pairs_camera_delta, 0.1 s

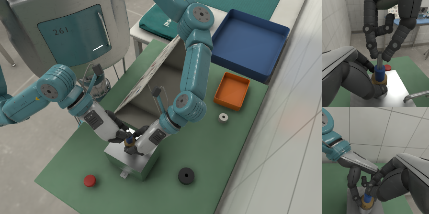R -97 70 675, 43 28 86, 45 76 -47, 0, tips 17 37 124, 18 56 126, 6 45 63. L -91 107 736, -59 18 79, 40 -78 47, 15, tips 16 -26 124, 15 -68 125, 6 -45 63. Base. Camera 840, -1 -52 -85

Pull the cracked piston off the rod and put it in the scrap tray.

R: position x=+0 y=+3 z=+6 rotation rx=+0.1 ry=+0.0 rz=+0.0 thumb thumb_x=+0 thumb_y=+3 thumb_z=-1 index index_x=+0 index_y=-4 index_z=-1 middle middle_x=+0 middle_y=+0 middle_z=+0 | L: position x=+0 y=+0 z=+1 rotation rx=+0.1 ry=+0.0 rz=+0.0 grip=-15 thumb thumb_x=+1 thumb_y=-15 thumb_z=-4 index index_x=+2 index_y=+16 index_z=-5 middle middle_x=+0 middle_y=+0 middle_z=+0 | base forward=+0 left=+0 turn_left=+0.0
